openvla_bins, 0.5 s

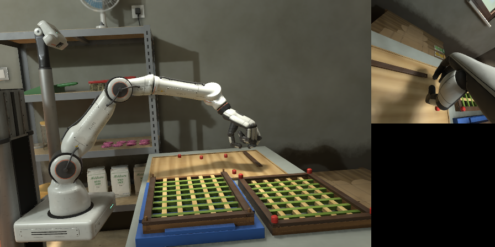R 267 116 1332, 6 99 13, 95 -2 -30, 10, tips 24 45 154, 25 89 157, 9 62 105, -14 58 94, -30 56 84. Base. Camera 1171, -6 -99 -14

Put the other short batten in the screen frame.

162 131 216 125 81 121 17 128 128 128 128 128 128 128 128 128 128 128 128 128 128 128 128 128 128
